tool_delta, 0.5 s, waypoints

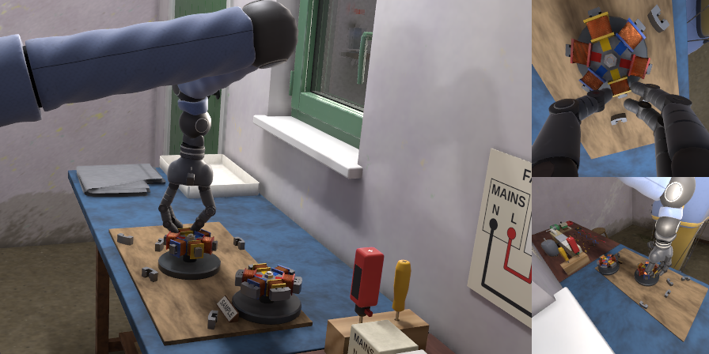R -156 593 1586, -4 100 -3, -100 -4 -4, 23, tips 0 -24 177, 15 26 179, -15 17 176. Base. Camera 690, 2 27 96, 100 -8 0

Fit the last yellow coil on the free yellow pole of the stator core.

R550526462501499536511t500495500i500503499m500509502 B500500500
